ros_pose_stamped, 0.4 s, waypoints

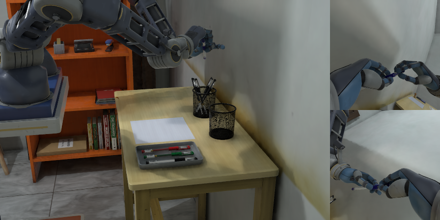R 738 -124 302, 55 63 -55, 44 34 83, 0, tips 17 43 101, 18 54 108, 2 53 105, -11 58 102. L 753 -88 284, -18 -98 -2, -90 18 -39, 2, tips 16 -35 103, 18 -52 104, 3 -47 101, -11 -98 99. Camera 428 -1311 557, 15 92 -36, 99 -17 -1
right_pose: {position: {x: 0.7383, y: -0.1238, z: 0.3021}, orientation: {x: 0.353, y: 0.805, z: 0.454, w: 0.143}}
right_gripper: {position: 0.0000}
right_thumb: {thumb_x: 0.0165, thumb_y: 0.0432, thumb_z: 0.1006}
right_index: {index_x: 0.0177, index_y: 0.0545, index_z: 0.1076}
right_middle: {middle_x: 0.0021, middle_y: 0.0528, middle_z: 0.1055}
right_ring: {ring_x: -0.0107, ring_y: 0.0579, ring_z: 0.1019}
left_pose: {position: {x: 0.7529, y: -0.0879, z: 0.2837}, orientation: {x: 0.336, y: -0.631, z: 0.545, w: 0.437}}
left_gripper: {position: 0.0023}
left_thumb: {thumb_x: 0.0159, thumb_y: -0.0350, thumb_z: 0.1032}
left_index: {index_x: 0.0185, index_y: -0.0523, index_z: 0.1036}
left_middle: {middle_x: 0.0028, middle_y: -0.0475, middle_z: 0.1014}
left_ring: {ring_x: -0.0115, ring_y: -0.0984, ring_z: 0.0988}

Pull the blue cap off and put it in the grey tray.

right_pose: {position: {x: 0.7377, y: -0.1267, z: 0.3030}, orientation: {x: 0.354, y: 0.805, z: 0.454, w: 0.143}}
right_gripper: {position: 0.0001}
right_thumb: {thumb_x: 0.0149, thumb_y: 0.0632, thumb_z: 0.0862}
right_index: {index_x: 0.0170, index_y: 0.0450, index_z: 0.1053}
right_middle: {middle_x: 0.0033, middle_y: 0.0434, middle_z: 0.1015}
right_ring: {ring_x: -0.0107, ring_y: 0.0576, ring_z: 0.1018}
left_pose: {position: {x: 0.7527, y: -0.0879, z: 0.2834}, orientation: {x: 0.336, y: -0.632, z: 0.545, w: 0.436}}
left_gripper: {position: 0.0000}
left_thumb: {thumb_x: 0.0148, thumb_y: -0.0476, thumb_z: 0.0979}
left_index: {index_x: 0.0176, index_y: -0.0441, index_z: 0.1008}
left_middle: {middle_x: 0.0034, middle_y: -0.0432, middle_z: 0.0991}
left_ring: {ring_x: -0.0115, ring_y: -0.1014, ring_z: 0.0978}
